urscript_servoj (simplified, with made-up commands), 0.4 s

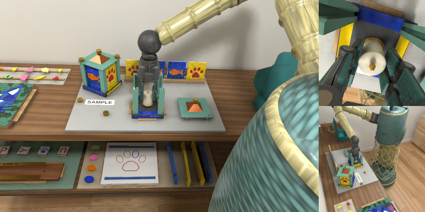R joints 124 37 46 115 108 61 -77, 662 -153 946, -1 0 -100, -65 -76 1, 36. Torso joints 637. Camera 102 356 1512, 53 -56 -64, -68 -73 7
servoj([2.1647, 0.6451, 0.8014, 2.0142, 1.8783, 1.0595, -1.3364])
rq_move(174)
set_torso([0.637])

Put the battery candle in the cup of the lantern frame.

servoj([2.1588, 0.6437, 0.7990, 2.0140, 1.8721, 1.0537, -1.3332])
rq_move(141)
